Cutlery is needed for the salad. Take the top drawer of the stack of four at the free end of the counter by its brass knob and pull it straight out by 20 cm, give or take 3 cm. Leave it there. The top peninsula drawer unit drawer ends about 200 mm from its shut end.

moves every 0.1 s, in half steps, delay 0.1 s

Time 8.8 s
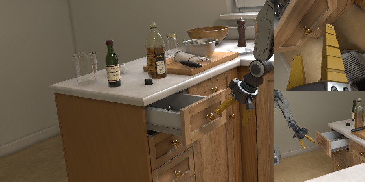C514 R579631637461583540590524537101e619519596

hold
hold
hold
hold
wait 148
done
